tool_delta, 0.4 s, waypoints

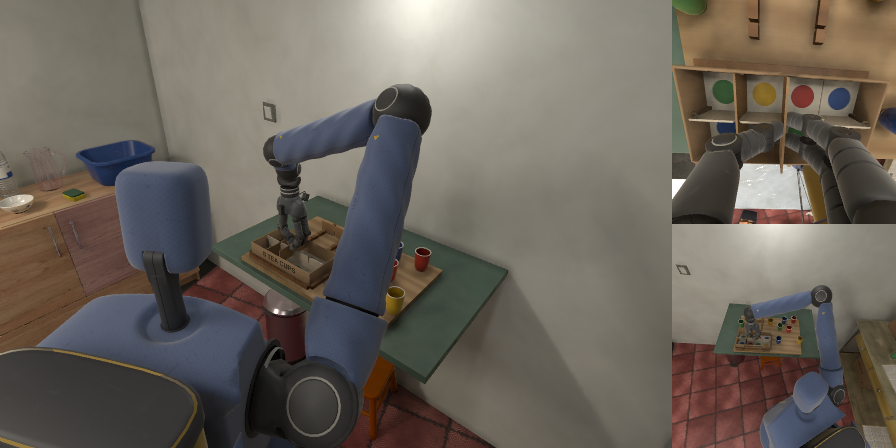R -129 704 1107, 3 100 -3, 77 -4 -64, 0, tips 0 -10 176, 15 10 177, -15 10 178. Camera 803, 1 49 87, 100 -2 0

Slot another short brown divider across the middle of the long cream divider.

R500500501500498500506t500495500i500505500m500505500
